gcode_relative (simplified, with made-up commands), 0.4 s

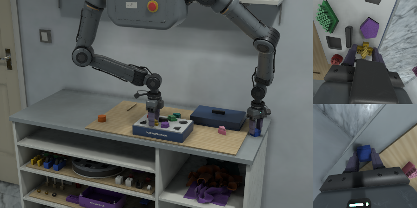R 352 -437 27, 0 0 -100, -81 58 1, 37. L 141 33 79, 0 0 -100, -100 0 0, 49. Base. Camera -1766 -760 928, 87 36 -34, 38 -92 1

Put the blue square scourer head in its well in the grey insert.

T1 G91 G1 X-5.8 Y24.6 Z67.2 A-0.1 B-0.1 C1.2 S27.2
T2 G91 G1 X3.2 Y18.4 Z34.3 A0.0 B0.0 C0.0 S62.8
